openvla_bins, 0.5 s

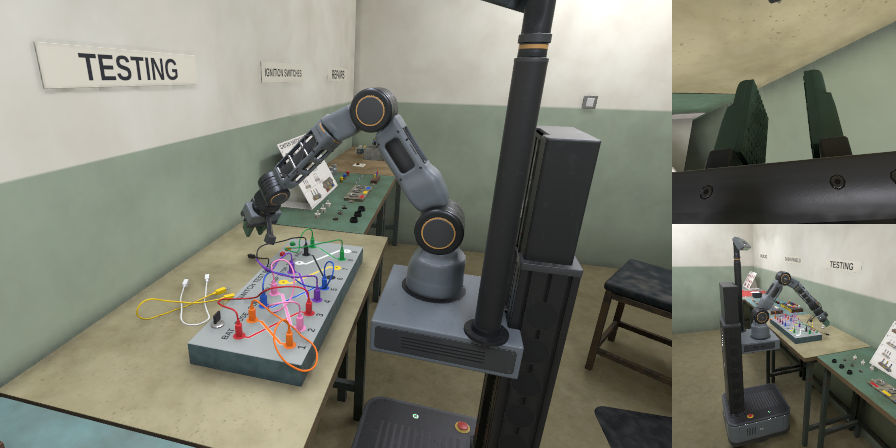R -246 14 1223, -43 58 69, -79 13 -60, 29. Base. Camera 532, 2 -94 -34

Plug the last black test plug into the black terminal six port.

119 166 142 141 114 118 78 128 128 128
